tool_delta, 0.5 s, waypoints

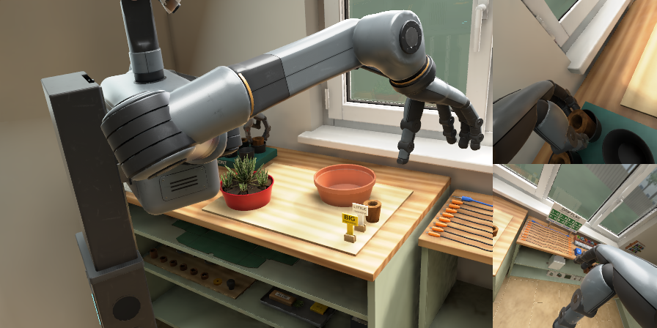R 272 315 745, 0 100 0, 90 0 44, 96, tips 17 -13 122, 29 106 123, 6 107 125, -18 107 121. L -21 635 1754, 0 100 -1, -92 0 -38, 41, tips 17 -15 124, 26 -73 124, 6 -73 125, -13 -42 56. Base. Camera 1520, -4 39 92, 99 10 0

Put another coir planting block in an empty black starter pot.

R500500500t500500500i500500500m500500500r500500500 L501501502500500500485t501490498i499506499m500505499r500500500 B500500500
